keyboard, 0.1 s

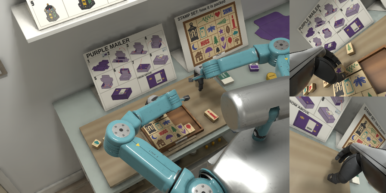R 207 1093 1011, 0 100 0, -10 0 100, 50, tips 15 14 124, 21 79 126, 4 79 125. L -1 1085 833, -1 100 0, 64 1 -77, 27, tips 16 -27 124, 21 -69 125, 4 -68 126. Base. Camera 1182, -4 76 65, 100 5 0

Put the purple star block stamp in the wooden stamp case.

R> d5 w16 e8 x1 L> d23 f3 w2 e3 x14
